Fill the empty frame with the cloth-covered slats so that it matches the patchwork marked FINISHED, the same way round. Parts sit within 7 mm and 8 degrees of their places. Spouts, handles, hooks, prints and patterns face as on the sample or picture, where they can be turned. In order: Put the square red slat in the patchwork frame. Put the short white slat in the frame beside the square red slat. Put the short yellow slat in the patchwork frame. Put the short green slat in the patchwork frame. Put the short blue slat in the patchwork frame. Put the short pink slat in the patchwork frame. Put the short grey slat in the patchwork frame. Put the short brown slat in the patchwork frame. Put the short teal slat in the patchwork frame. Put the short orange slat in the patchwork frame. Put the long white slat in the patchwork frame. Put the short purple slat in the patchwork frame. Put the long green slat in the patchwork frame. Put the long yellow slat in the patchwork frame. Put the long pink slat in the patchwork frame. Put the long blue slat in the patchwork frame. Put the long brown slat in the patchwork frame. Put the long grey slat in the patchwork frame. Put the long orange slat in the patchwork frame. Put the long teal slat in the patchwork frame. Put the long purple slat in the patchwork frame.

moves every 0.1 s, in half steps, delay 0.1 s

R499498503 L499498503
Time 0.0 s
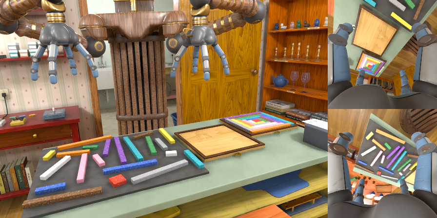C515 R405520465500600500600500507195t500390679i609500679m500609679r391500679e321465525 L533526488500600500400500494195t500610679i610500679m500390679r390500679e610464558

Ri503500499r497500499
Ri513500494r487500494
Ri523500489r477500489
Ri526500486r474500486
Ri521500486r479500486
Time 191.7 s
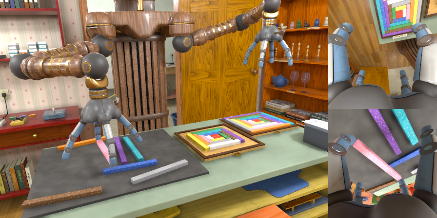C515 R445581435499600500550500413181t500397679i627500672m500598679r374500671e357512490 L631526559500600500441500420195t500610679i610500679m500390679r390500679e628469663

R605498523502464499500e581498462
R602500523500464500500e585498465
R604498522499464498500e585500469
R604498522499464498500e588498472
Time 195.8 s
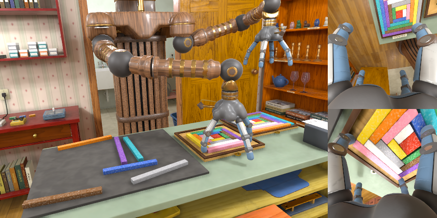C515 R555592458500600501593500536185t500395679i627500672m500600679r374500671e454513483 L631526559500600500441500420195t500610679i610500679m500390679r390500679e628469663

R498478501
R496468501i502500499m500502500r498500499
R484462498t500499500i510500493m500505500r489500493e491478494
R471462493i514500490r487500491
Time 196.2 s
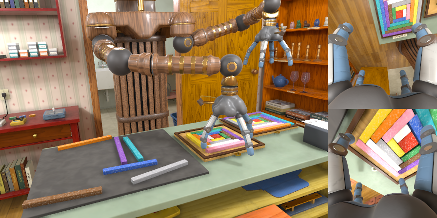C515 R555588458500600500593500536189t500395679i628500671m500604679r372500671e453511483 L631526559500600500441500420195t500610679i610500679m500390679r390500679e628469663

R454470485500502500500t500498500i513500490r487500491
R439480481i509500492r490500493
R421488476i506500495r494500495e436496480
R408492470t500499500e424498481
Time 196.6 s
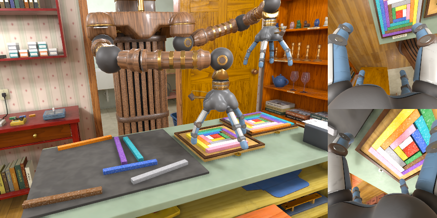C515 R544582455500600500594500535195t500393679i643500660m500608679r356500659e444508479 L631526559500600500441500420195t500610679i610500679m500390679r390500679e628469663

R401494468501502502500r497500497e419500484
R399498469e417500488
R399500469r495500496e418506493
R399498469500502500500r495500496e417504495
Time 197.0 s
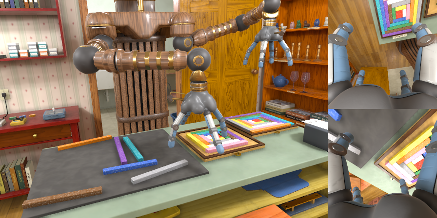C515 R523581447500600499594500534195t500392679i646500658m500608679r357500660e424507475 L630526559500600500441500420195t500610679i610500679m500390679r390500679e628469663

R399498469r498500498e420502499
R398498467e422500502
R398500467503502501500r499500499e424500505
R399502469e426502509
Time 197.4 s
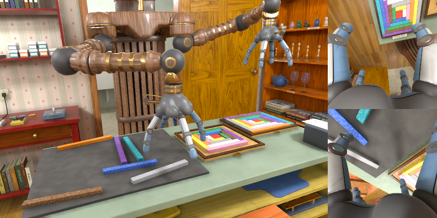C515 R501581440500600499594500533195t500392679i646500658m500608679r356500660e404508475 L631526559500600500441500420195t500610679i610500679m500390679r390500679e628469663

R402504469e435508510
R408508470e438506512
R416510475498502501500e446504512
R425510478e453504512
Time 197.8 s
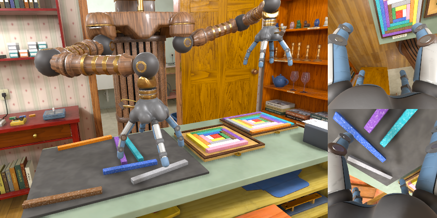C515 R481583433500600500595499532195t500392679i646500658m500608679r355500659e387509477 L631526559500600500441500420195t500610679i610500679m500390679r390500679e628469663

R436512480500502500500e468510510
R448514484e472508509
R461512488
R470508491
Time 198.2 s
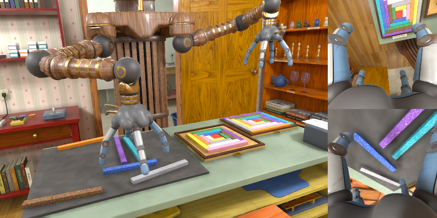C515 R468586429501600500595499531195t500392679i646500658m500608679r355500659e377510480 L631526559500600500441500420195t500610679i610500679m500390679r390500679e628469663

R479504495
R487504499
hold
hold
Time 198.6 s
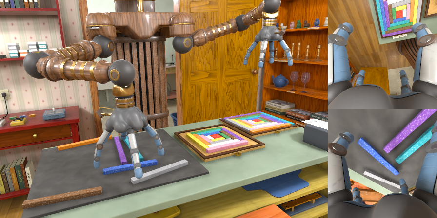C515 R465587428500600500595500531195t500392679i646500658m500608679r355500659e375511481 L631526559500600500441500420195t500610679i610500679m500390679r390500679e628469663

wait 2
R496506501500502500500
R497514499
R497520499500502500500
R498522501
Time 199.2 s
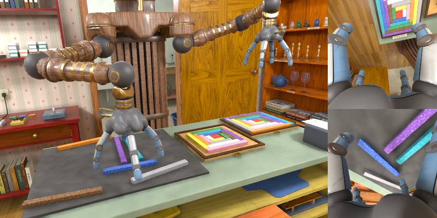C515 R465589427500600500595500530195t500392679i646500658m500608679r355500659e375512481 L631526559500600500441500420195t500610679i610500679m500390679r390500679e628469663

R498518501500502500500
R498512501
R497506502
R497502502
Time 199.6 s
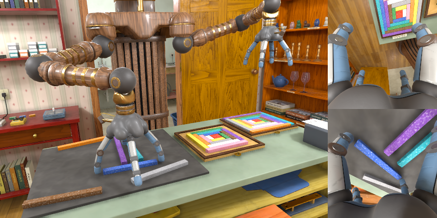C515 R465593427500600500596500529195t500392679i646500658m500608679r355500659e375514481 L631526559500600500441500420195t500610679i610500679m500390679r390500679e628469663

hold
R498500501
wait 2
Rt500503500m500497500r499500499
Rt500509500m500492500
Rt500502501m500497501
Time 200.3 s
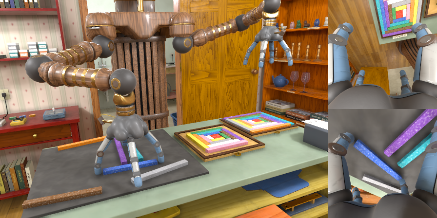C515 R465594427500600500596500529192t500394679i646500658m500606679r356500659e375515481 L631526559500600500441500420195t500610679i610500679m500390679r390500679e628469663

Rt500504501i495500504m500494502r502500501
Rt500501500i500500499m500496500r498500498
Rt500502499m500498499
Rt500499500i503500498m500501500
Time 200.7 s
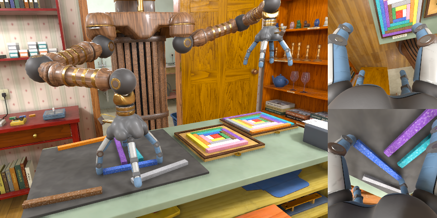C515 R465594427500600500596500529183t500398679i643500659m500600680r359500662e375515481 L631526559500600500441500420195t500610679i610500679m500390679r390500679e628469663

Rt500503501i498500502m500497501r499500499
Rt500504501i494500505m500493502r503500502
Rt500505500i492500506r504500504
Ri492500506r503500502
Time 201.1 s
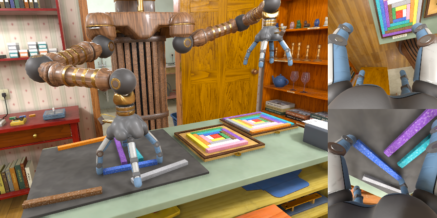C515 R465594427500600500596500529182t500399679i641500661m500600680r362500665e375515481 L631526559500600500441500420195t500610679i610500679m500390679r390500679e628469663

R497490502t500504501i493500505r501500501
R497482502i493500505r503500502
R498474501i494500504r504500503
R501466502i494500504r503500502e508478494
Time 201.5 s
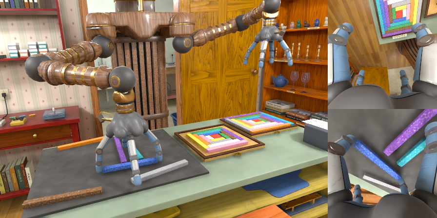C515 R465591428500600500596500529181t500399679i633500668m500600680r365500667e375514481 L631526559500600500441500420195t500610679i610500679m500390679r390500679e628469663

R509462506500504500500i495500503r503500502
R522462514500508500500
R538472525500514500500
R554480534500522500500r502500501
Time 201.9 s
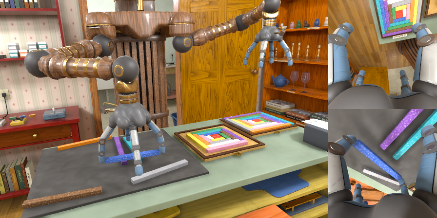C515 R469584429500600500597500525181t500399679i627500671m500600680r368500669e376510480 L631526559500600500441500420195t500610679i610500679m500390679r390500679e628469663

R571488541500528500500e552496484
R582492546500532500500e561494483
R590494551500534500500i499500501r503500501e571502484
R592498554502534499500e573510487
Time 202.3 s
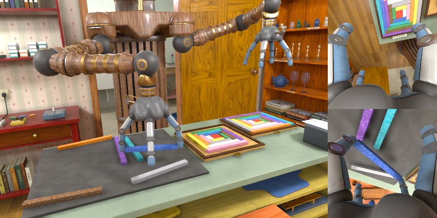C515 R485581439500600500600501502181t500399679i627500671m500600680r370500670e386508477 L631526559500600500441500420195t500610679i610500679m500390679r390500679e628469663

R592500554502534499500e577510489
R591498552500534500500e581508491
R592498554499534498500e585508493
R592498554501534497500e583508497
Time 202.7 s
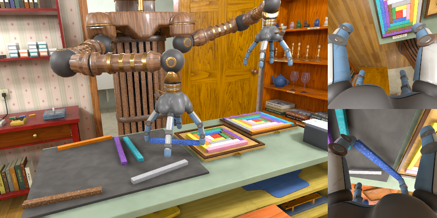C515 R506581450499600500597501476181t500399679i626500672m500600680r373500671e402510475 L631526559500600500441500420195t500610679i610500679m500390679r390500679e628469663

R592498554501534497500e589506500
R592498554499534498500e590506505
R592498554499534498500e592504508
R591498552499534498500
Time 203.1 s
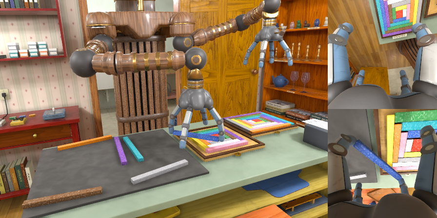C515 R527581462500600500587500451181t500399679i626500672m500600680r373500671e421511475 L631526559500600500441500420195t500610679i610500679m500390679r390500679e628469663

R591498552499534498500
R591500552501534497500e594506521
R590504551501532497500e592502525
R584504550499532498500e589504529
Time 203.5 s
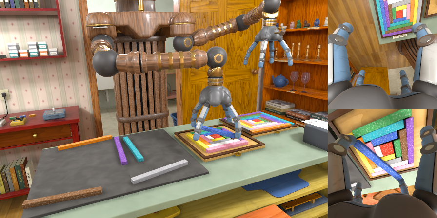C515 R547582473500600501571501430181t500399679i626500672m500600680r373500671e441512479 L631526559500600500441500420195t500610679i610500679m500390679r390500679e628469663

R576506545499534498500e583506531
R567508539499534498500e572508531
R554510534499530498500e561510529
R543510529499526498500e551506526
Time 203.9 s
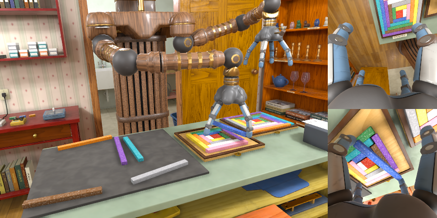C515 R564584482499600500551501414181t500399679i626500672m500600680r373500671e458512485 L631526559500600500441500420195t500610679i610500679m500390679r390500679e628469663

R533510521501522497500
R523508516501516497500
R514504510499508498500
R507500507499504498500
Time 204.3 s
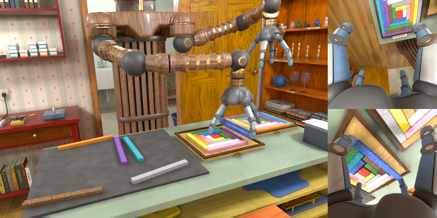C515 R571586486500600501537501407181t500399679i626500672m500600680r373500671e466514489 L631526559500600500441500420195t500610679i610500679m500390679r390500679e628469663

hold
R498498501
hold
hold
R496506501500502500500
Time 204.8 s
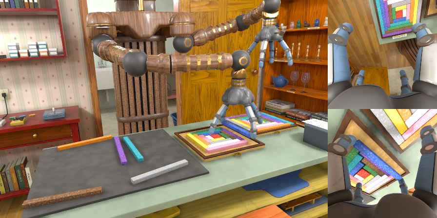C515 R572587487500600500536500407181t500399679i626500672m500600680r373500671e467514490 L631526559500600500441500420195t500610679i610500679m500390679r390500679e628469663

R496516501
R496520501
R496518501498500501500
R494512499
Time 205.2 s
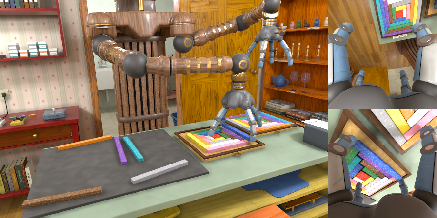C515 R572590486500600500535500406181t500399679i626500672m500600680r373500671e467516490 L631526559500600500441500420195t500610679i610500679m500390679r390500679e628469663

R494508502
R493504500
R493502500
hold
